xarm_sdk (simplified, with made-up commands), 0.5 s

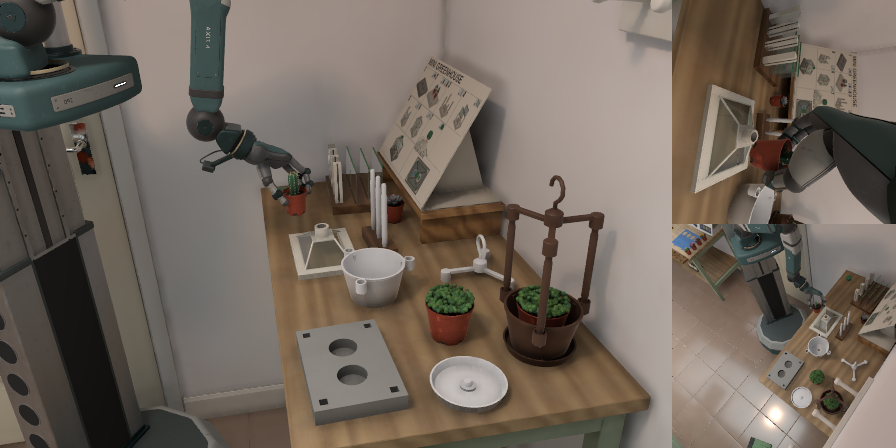R 454 231 162, 60 -19 -77, 30 95 0, 45, tips 16 16 124, 21 76 125, 4 76 125. Base. Camera 1016 -799 652, -37 82 -43, 92 39 -5
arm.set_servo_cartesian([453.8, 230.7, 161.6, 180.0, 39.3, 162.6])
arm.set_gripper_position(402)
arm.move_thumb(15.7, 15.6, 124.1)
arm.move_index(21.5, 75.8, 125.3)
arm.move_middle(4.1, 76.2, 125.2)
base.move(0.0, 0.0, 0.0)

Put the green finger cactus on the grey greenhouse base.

arm.set_servo_cartesian([537.9, 128.2, 162.0, 180.4, 39.3, 147.3])
arm.set_gripper_position(275)
arm.move_thumb(16.2, 26.5, 122.6)
arm.move_index(21.2, 68.5, 124.3)
arm.move_middle(4.2, 72.1, 124.3)
